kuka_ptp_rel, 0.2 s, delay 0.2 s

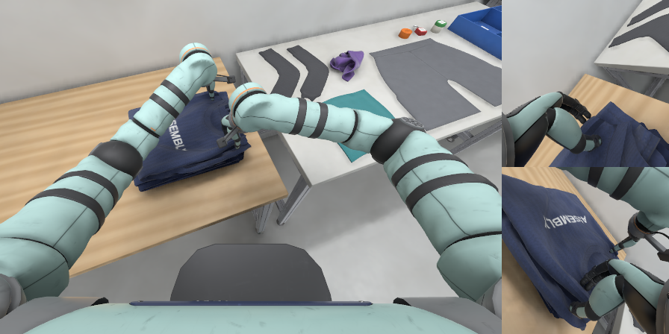R joints 73 27 -62 102 74 -95 81, 471 53 888, -9 -4 -100, 84 53 -10, 31, tips 13 17 104, 17 62 105, 3 61 105. L joints 63 22 -30 71 43 -95 76, 680 138 889, 7 2 -100, -98 -21 -7, 31, tips 13 -17 104, 18 -61 105, 4 -61 105. Torso joints 224. Base. Head 0 53. Camera 143 0 1329, 48 0 -88, 0 -100 0

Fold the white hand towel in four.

R: PTP_REL {A1 0.00, A2 0.11, A3 -0.03, A4 0.39, A5 0.10, A6 -0.24, A7 0.34}
R: GRIP(31.2)
L: PTP_REL {A1 0.18, A2 0.08, A3 0.04, A4 -0.42, A5 0.02, A6 0.35, A7 -0.32}
L: GRIP(30.6)
